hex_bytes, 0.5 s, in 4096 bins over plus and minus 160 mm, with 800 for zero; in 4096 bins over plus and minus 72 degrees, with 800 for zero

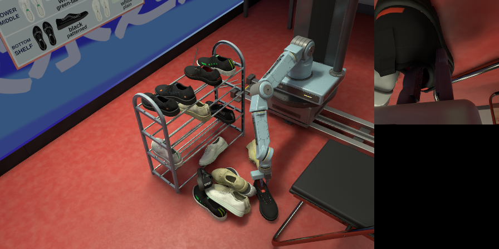R 269 1532 1162, 5 97 -25, 99 -1 17, 18. Base. Camera 1593, -7 67 74, 99 10 0

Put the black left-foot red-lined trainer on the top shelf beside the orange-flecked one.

7F97BE7EF800800800FFF800800800
